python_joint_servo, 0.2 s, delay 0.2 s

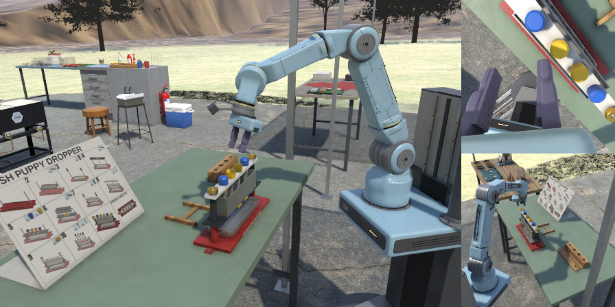R joints -9 21 -8 92 -2 57 135, 616 54 281, 32 13 -94, 42 -91 2, 39. Torso joints 515. Camera 799 1012 596, -17 -93 -33, -98 19 -2
arm.servo_j([-0.155, 0.369, -0.133, 1.603, -0.042, 0.989, 2.361])
arm.gripper.move(0.039)
torso.move(0.515)

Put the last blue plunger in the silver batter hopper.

arm.servo_j([-0.172, 0.282, -0.146, 1.636, -0.082, 1.055, 2.361])
